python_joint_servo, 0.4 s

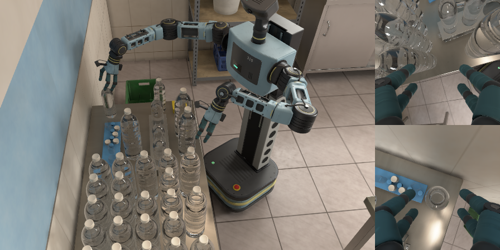R joints 83 54 -79 61 77 -68 107, 653 -451 231, 42 -7 -91, -17 -99 0, 70, tips 19 -43 131, 19 43 131, -19 43 131, -19 -43 131. L joints 104 55 -95 122 79 -78 109, 486 160 294, 41 -7 -91, -70 -66 -27, 71, tips 19 43 131, 19 -44 131, -19 -44 131, -19 44 131. Torso joints 681. Base. Camera 1128 911 1371, -41 -56 -72, -81 58 1
right.servo_j([1.448, 0.942, -1.380, 1.065, 1.337, -1.193, 1.874])
right.gripper.move(0.070)
right.move_thumb(0.019, -0.043, 0.131)
right.move_index(0.019, 0.043, 0.131)
right.move_middle(-0.019, 0.043, 0.131)
right.move_ring(-0.019, -0.043, 0.131)
left.servo_j([1.820, 0.958, -1.656, 2.128, 1.384, -1.365, 1.903])
left.gripper.move(0.071)
left.move_thumb(0.019, 0.043, 0.131)
left.move_index(0.019, -0.044, 0.131)
left.move_middle(-0.019, -0.044, 0.131)
left.move_ring(-0.019, 0.044, 0.131)
torso.move(0.681)
base.move(0.000, 0.000, 0.000)

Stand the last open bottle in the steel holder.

right.servo_j([1.327, 0.894, -1.386, 0.988, 1.323, -1.057, 1.869])
right.move_index(0.019, 0.044, 0.131)
left.servo_j([1.820, 0.959, -1.656, 2.129, 1.384, -1.365, 1.904])
left.gripper.move(0.070)
left.move_index(0.019, -0.043, 0.131)
left.move_middle(-0.019, -0.043, 0.131)
